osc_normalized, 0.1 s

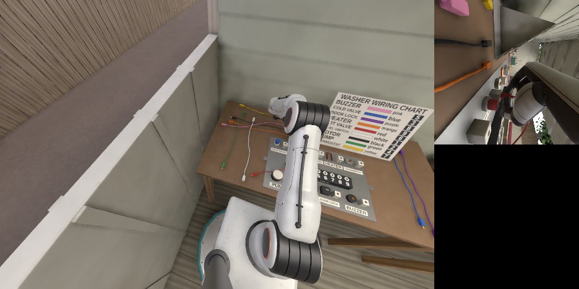R 601 -120 50, -70 -42 -58, 41 -90 15, 0, tips 23 53 153, 26 81 157, 9 65 89, -15 61 80, -31 60 72. Base. Head 22 56. Camera 8 183 751, 51 21 -83, 37 -93 0

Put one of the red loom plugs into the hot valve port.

[-0.001, -0.001, 0.002, 0.000, 0.000, 0.000, 1.00, -0.009, -0.044, 0.019, -0.009, 0.050, 0.025, 0.000, 0.000, 0.000, 0.000, 0.000, 0.000, -0.005, 0.000, 0.006, 0.000, 0.000, 0.000, 0.000, 0.000]
